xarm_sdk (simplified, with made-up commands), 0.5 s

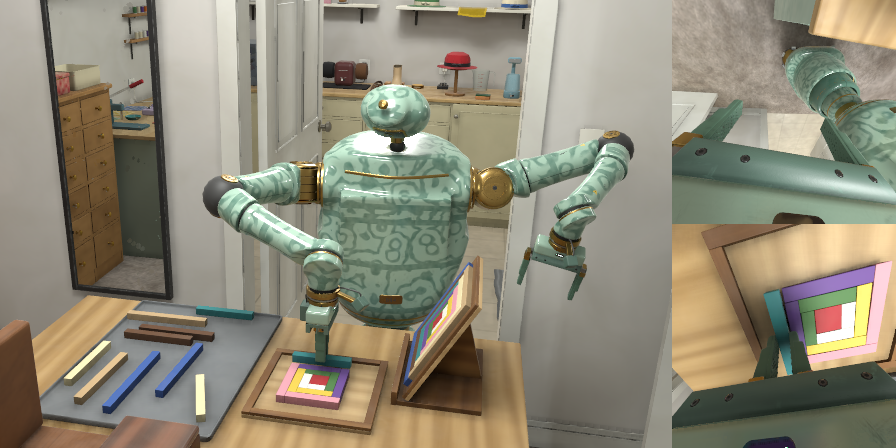R 515 -152 50, 0 0 -100, 99 -14 0, 16. L 259 361 111, -22 -15 -96, -21 -96 19, 110. Base. Camera 1842 -63 806, -94 -5 -33, -6 100 2
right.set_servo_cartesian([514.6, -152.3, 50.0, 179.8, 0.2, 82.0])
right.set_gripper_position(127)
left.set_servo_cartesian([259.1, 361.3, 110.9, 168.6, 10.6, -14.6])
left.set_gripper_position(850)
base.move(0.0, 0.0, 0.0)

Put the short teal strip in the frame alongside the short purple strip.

right.set_servo_cartesian([517.0, -152.7, 37.5, 179.7, 0.2, 82.0])
right.set_gripper_position(73)
left.set_servo_cartesian([259.1, 361.1, 111.0, 168.6, 10.6, -14.6])
base.move(0.0, 0.1, 0.0)
